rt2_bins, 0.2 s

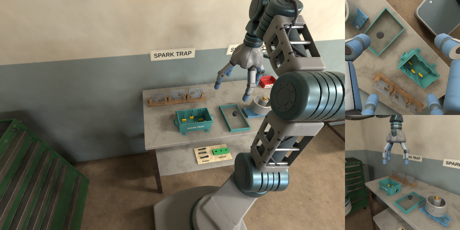R 455 -204 276, 0 0 -100, 6 100 0, 142, tips 0 -80 158, 81 0 158, 0 81 158, -81 0 158. Base. Camera 16 148 650, 65 -13 -75, -20 -98 0

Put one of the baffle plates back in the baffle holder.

0 162 138 107 128 128 100 60 128 134 128 122 128 128 128 122 128 134 128 128 128 128 128
